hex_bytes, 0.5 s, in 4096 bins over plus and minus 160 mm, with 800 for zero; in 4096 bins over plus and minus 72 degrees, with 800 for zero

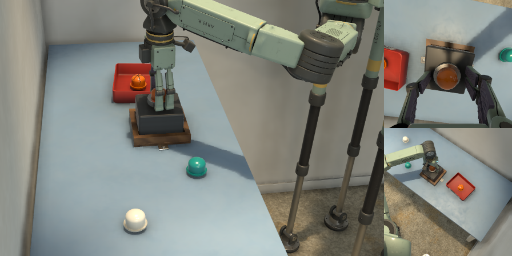R -53 666 1170, 0 100 0, 33 0 -94, 74. Base. Camera 768, 2 54 84, 100 -4 0

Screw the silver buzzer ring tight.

85E7FB51D7EF7188003FA800800800
